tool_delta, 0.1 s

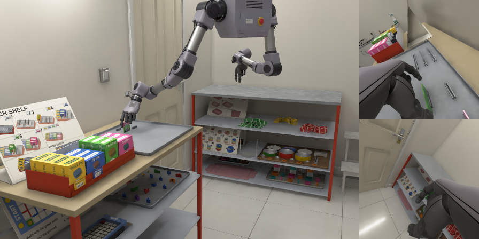R 428 339 2486, 0 100 0, -6 0 100, 31, tips 15 15 124, 23 77 125, 5 43 74, -11 40 66, -27 38 59. L -313 504 1907, -15 99 6, 33 -1 94, 48, tips 15 -4 125, 24 -89 126, 5 -44 74, -11 -40 66, -27 -38 59. Base. Camera 558, 0 25 97, 100 1 0

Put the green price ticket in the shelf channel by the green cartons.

R500500500500500500501t500500500i500500500m500500500r500500500l500500500 L498500512500500500501t500500500i500500500m500500500r500500500l500500499 B500500500
